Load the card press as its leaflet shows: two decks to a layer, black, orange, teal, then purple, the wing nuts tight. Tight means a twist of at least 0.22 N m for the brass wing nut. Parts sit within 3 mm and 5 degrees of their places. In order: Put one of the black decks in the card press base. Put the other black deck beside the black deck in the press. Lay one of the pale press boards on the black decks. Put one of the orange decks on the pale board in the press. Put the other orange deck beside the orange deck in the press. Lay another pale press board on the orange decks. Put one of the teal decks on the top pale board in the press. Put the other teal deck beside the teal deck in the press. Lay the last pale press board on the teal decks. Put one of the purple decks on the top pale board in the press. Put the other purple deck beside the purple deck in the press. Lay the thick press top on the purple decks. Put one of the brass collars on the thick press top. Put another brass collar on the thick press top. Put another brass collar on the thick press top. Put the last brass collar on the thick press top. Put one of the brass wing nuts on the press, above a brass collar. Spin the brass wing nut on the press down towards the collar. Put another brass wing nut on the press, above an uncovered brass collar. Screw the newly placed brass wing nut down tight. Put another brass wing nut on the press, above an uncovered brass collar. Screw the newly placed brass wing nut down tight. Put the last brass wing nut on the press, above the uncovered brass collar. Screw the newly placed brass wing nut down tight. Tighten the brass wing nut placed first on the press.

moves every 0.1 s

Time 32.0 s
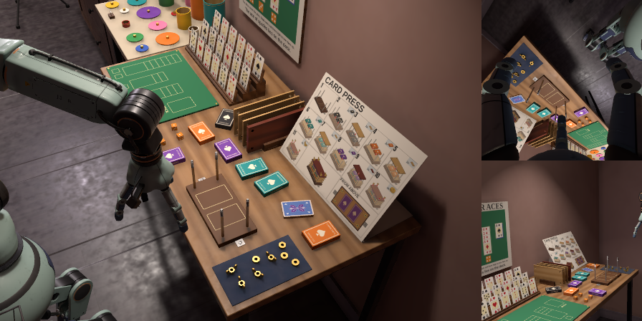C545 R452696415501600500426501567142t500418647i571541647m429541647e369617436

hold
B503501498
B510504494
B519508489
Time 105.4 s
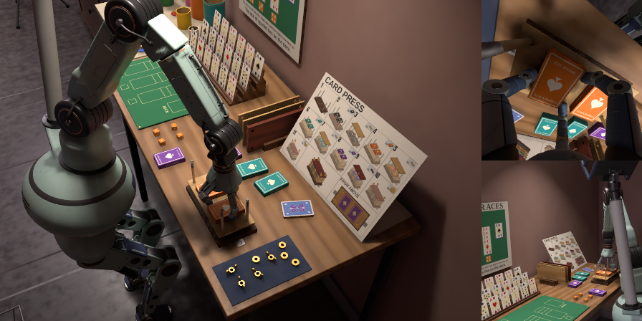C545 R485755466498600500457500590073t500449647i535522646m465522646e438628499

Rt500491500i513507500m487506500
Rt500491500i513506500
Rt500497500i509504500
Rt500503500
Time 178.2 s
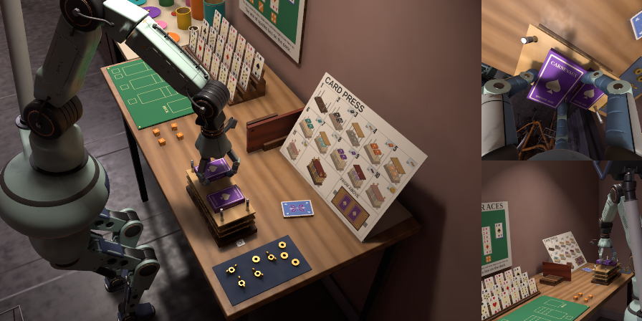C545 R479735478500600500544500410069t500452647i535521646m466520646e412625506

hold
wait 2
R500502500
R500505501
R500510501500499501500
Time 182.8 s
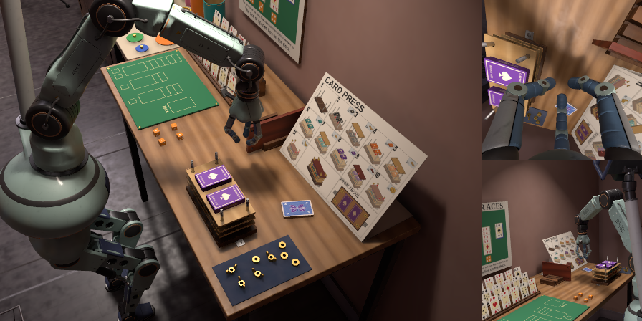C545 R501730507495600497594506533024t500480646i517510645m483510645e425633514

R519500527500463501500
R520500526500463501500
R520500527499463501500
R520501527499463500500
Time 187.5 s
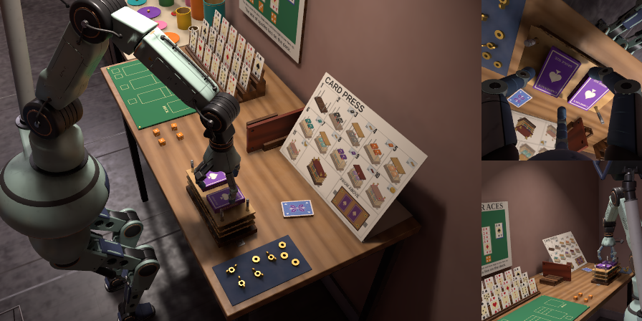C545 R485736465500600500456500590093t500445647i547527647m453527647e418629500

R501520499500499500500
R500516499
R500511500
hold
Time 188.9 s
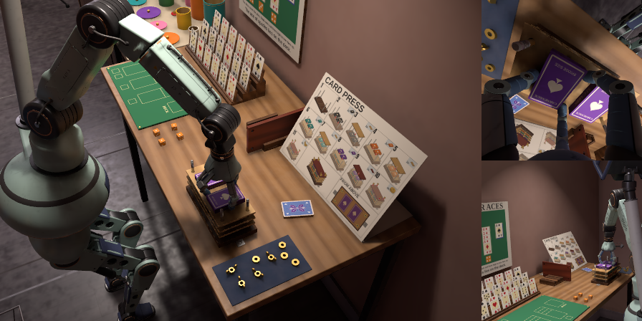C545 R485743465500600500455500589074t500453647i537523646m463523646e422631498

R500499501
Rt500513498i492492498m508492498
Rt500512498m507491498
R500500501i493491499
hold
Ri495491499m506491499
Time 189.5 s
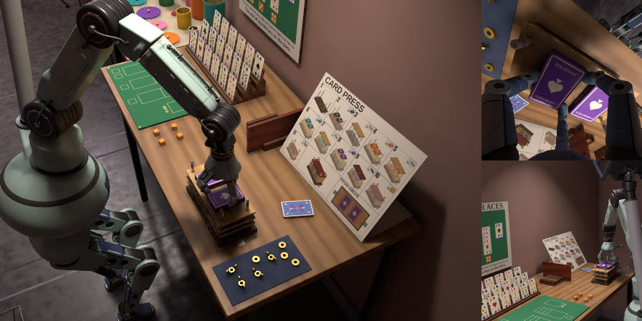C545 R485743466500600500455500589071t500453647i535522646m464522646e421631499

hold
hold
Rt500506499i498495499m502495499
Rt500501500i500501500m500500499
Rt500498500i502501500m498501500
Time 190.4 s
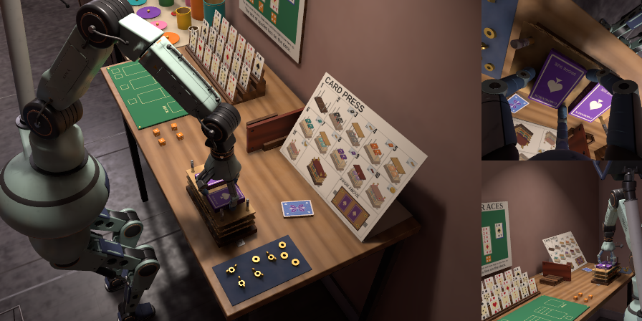C545 R485743466500600500455500589090t500445647i544527646m456527646e421631499

Ri502500500
R499497500t500502500m499500500
R499492500
R500487500
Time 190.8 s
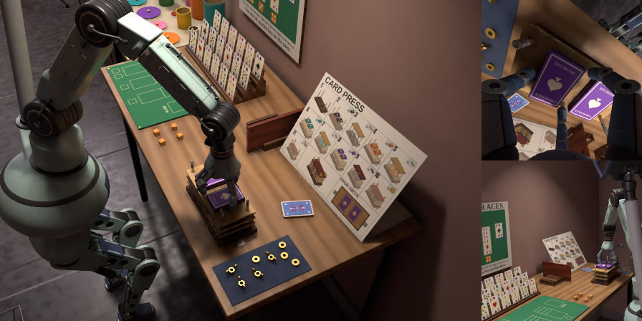C545 R485741466500600500455500589092t500446647i546527646m453527646e421631499

R500485500
R500489500
R500495500
hold
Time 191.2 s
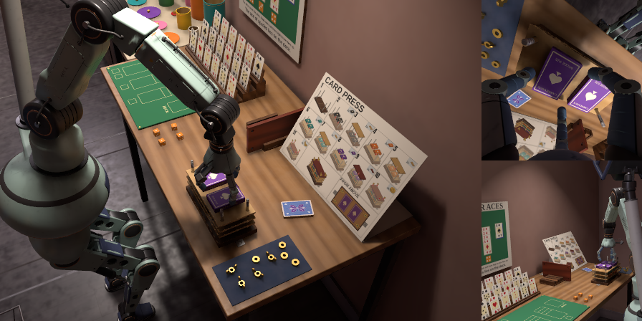C545 R485737466500600500455501589092t500446647i546527646m453527646e419629500

hold
R503498504t500511500i490494500m511494500
R506497510
R512496521499500500500t500512500i490494500m511494500
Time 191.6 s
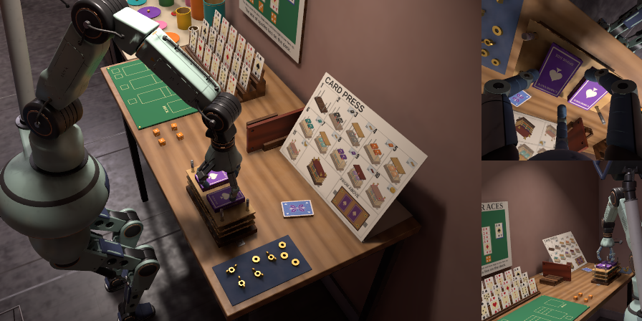C545 R486736468500600500455501589076t500454647i540523646m461523646e419629500

R517495532498500499500t500512500i490494500m510494500
R522495541498500499500t500512500i490494500m510494500
R525496545498500499500t500512500i490494500m510494500
R526497547t500512500i490494500m510494500
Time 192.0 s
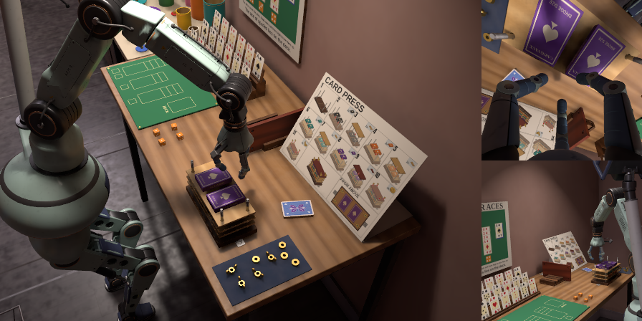C545 R495734484501600496455504589048t500469647i528516647m472516646e421630507

R525496547499501499500t500506500i494497500m505497500
R525496547498501499500t500504500i496497500m504498500
R525497546498500498500t500502499i498499499
R526497547t500506498i494497498m506496498
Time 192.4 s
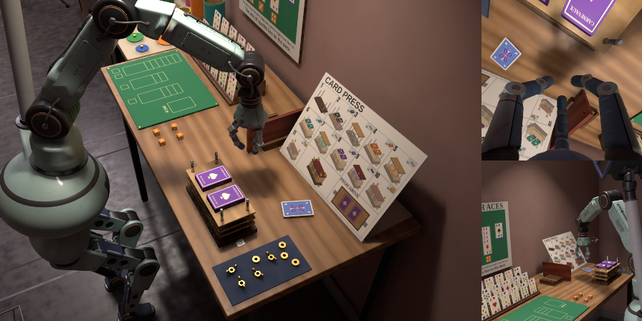C545 R506733505503600493456507590034t500476647i522512646m478513646e426634514

R526497547499500499500t500502499i498499499m501499499
R526497547498500499500t500504499i495497498m504497498
R525497546498500499500t500499500i500500501m500500501
R525496547499500499500t500502499i497498499m504498499
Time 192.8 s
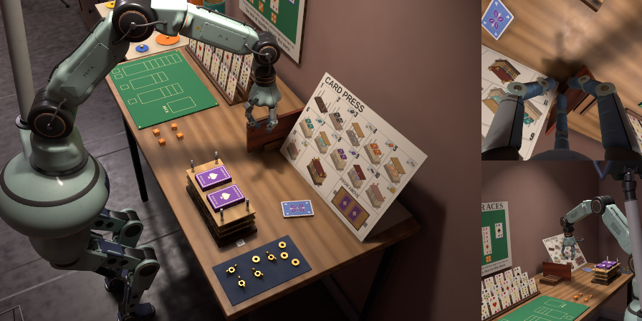C545 R518731525504599490456510589025t500480645i518510645m482510645e433642522

R525497545499500499500t500497502i502501502m498501502
R522501540499500499500t500497501
R518505532t500497501
R512507520
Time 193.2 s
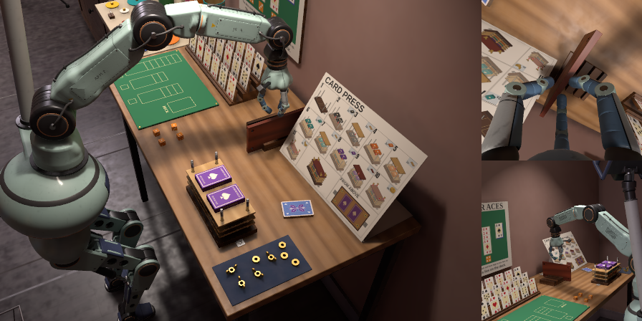C545 R527731543504599489457512589029t500477646i519511647m480511647e441653530

R506507510
R502505503
hold
hold
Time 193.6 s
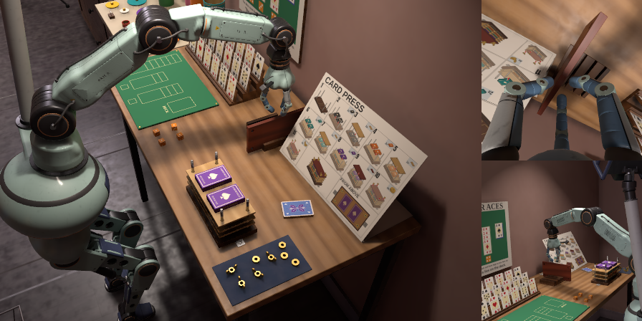C545 R529733545505599489456512589030t500477646i519511647m480511647e443656532

hold
hold
R500503500
R500507501
R500512501
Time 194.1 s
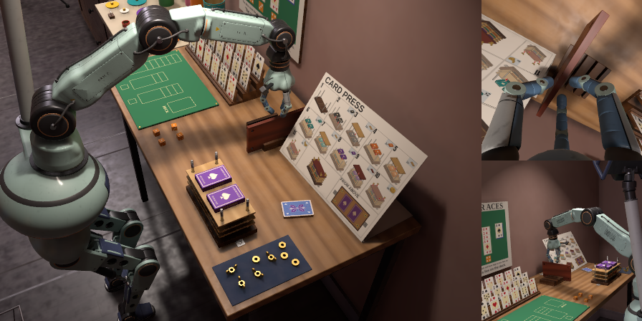C545 R529735545505599489456512589030t500477646i519511647m480511647e443656532

R500516501
R500518501
R500517500
R500512500
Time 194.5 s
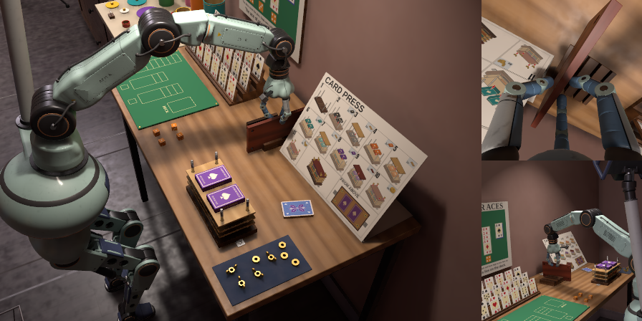C545 R529743545505599489456512589030t500477646i519511647m480511647e444658532

R500507500
hold
R500501500
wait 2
Rt500505500i495497500m505497500
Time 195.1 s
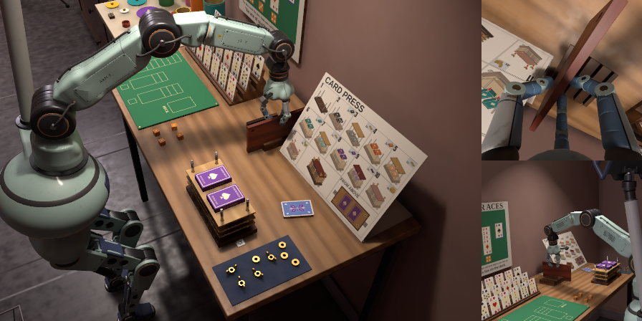C545 R529744546505599489456512589029t500477646i519511647m480511647e444658532

hold
Rt500505500i495497500m505497500
Rt500505500i495497499m505497499
Rt500502500i495497500m505497500
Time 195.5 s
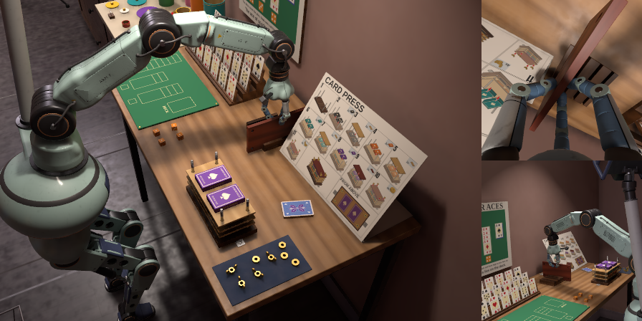C545 R529744546505599489456512589017t500482647i513508647m486508647e444658532

Rt500499500i499499500m505497500
Rm505497500
Rm506496499
Rm506496499
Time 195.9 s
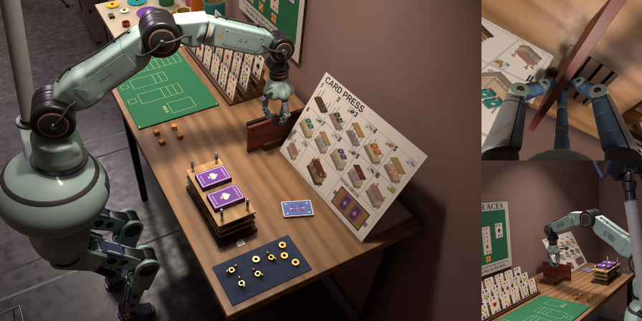C545 R529744546505599489456512589014t500480647i513507647m491506648e444658532

Rm506496499
Rt500508497i492495496m508494495
Rt500519491i478487486m520487484
Rt500529483i469482474m530481470
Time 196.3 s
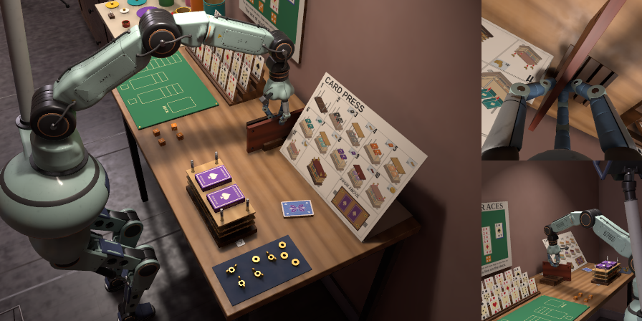C545 R529744546505599489456512589006t500482647i507505645m496505646e444658532

Rt500530481i470482472m530480468
R500497500t500530481i470482472m530479468
R500492499
R499484499i470481472
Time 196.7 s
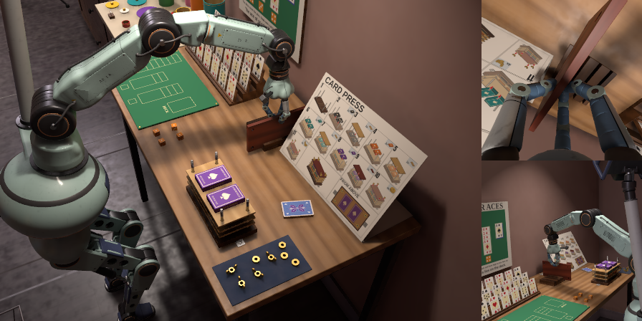C545 R528742546505599489456512589005t500483646i507506644m497506645e444658532

R497475500499501499500
R491469502498504499500
R482469505498509499500
R472476508498514496500
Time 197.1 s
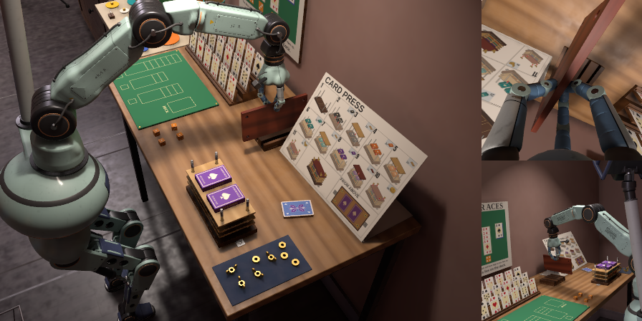C545 R523730547506599487466514593005t500484646i507505644m497506645e439651532

R464484508497519494500
R460491508498524491500
R460495508500527488500
R464496505502527487500
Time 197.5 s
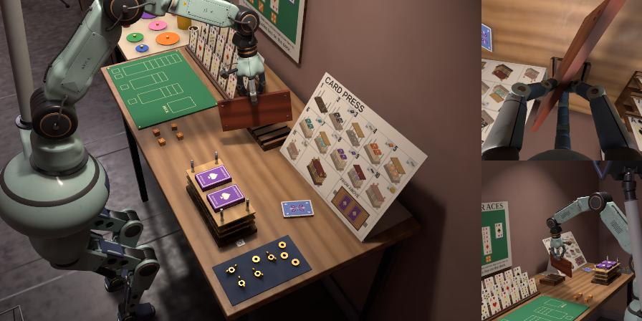C545 R506726550516597482503517598005t500484646i507505644m497506645e423635533

R470497500503527486500
R477498494505528486500
R483498489508528486500
R488498483509528486500
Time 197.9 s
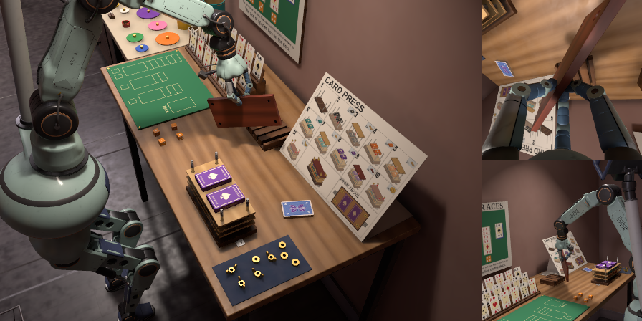C545 R498726547529594483545502589005t500484646i507505644m497506645e410626529

R491499479510527486500
R493499478511527486500
R494499478512527487500
R494499479513526488500
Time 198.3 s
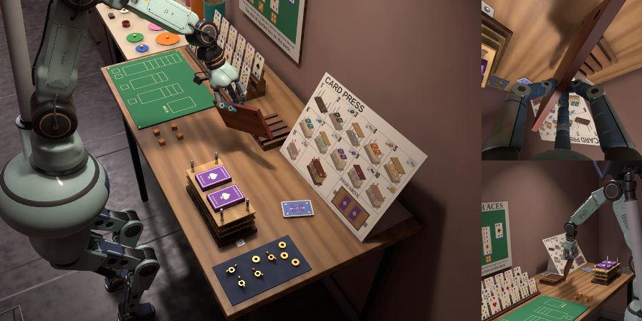C545 R495725537541590485574477563005t500484646i507505644m497506645e402621524

R494499479515526487500
R493499476516524487500
R492500470517521487500
R491501464518517487500
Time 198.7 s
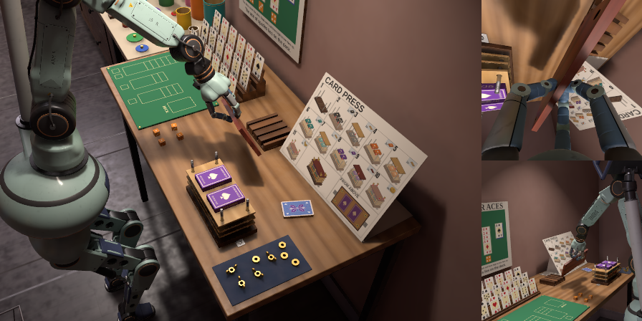C545 R492725526553584491583450526005t500484646i507505644m497506645e394618520

R489502458519513485500
R488501453517508483500
R487499450513504482500
R487498449509500482500
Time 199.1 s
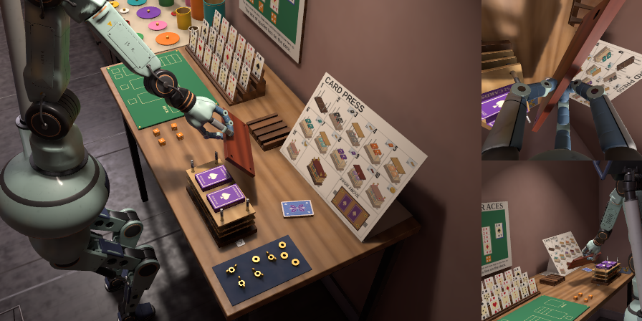C545 R487726506572569504569428503005t500484646i507505644m497505645e388616516

R488497449505495482500
R487498453502491482500
R486499457501489482500
R486498459503488481500
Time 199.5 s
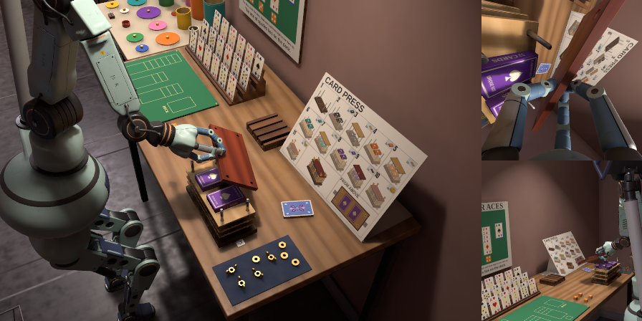C545 R482724487586548518547412507005t500484646i507505644m497506645e396618508

R486497461505487479500
R485499463507487478500
R485503466509488478500
R486507472509490480500
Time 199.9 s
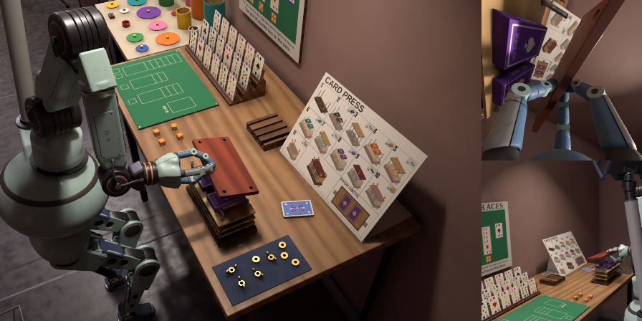C545 R475723472591516538517401502005t500484646i507505644m497506645e411629481

R489511480507493485500
R493513489504496490500
R497512496502498495500
R499509499
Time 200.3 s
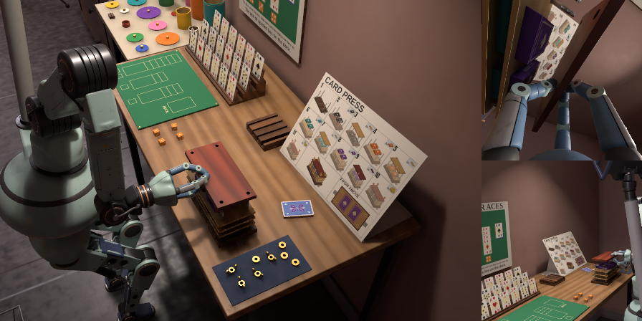C545 R473728468590503544505400497005t500484646i507505644m497506645e416642464

R500504500500500499500
hold
hold
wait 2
R500502501501500499500
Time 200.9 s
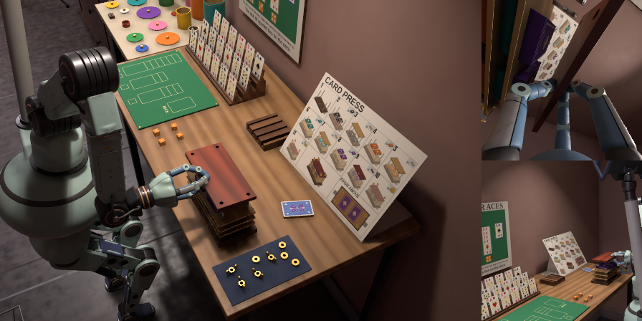C545 R473728468590503544505400497005t500484646i507505644m497506645e417643463

R500504501501499499500
R499507501501499499500
R499509501501499499500
R499511501501499499500
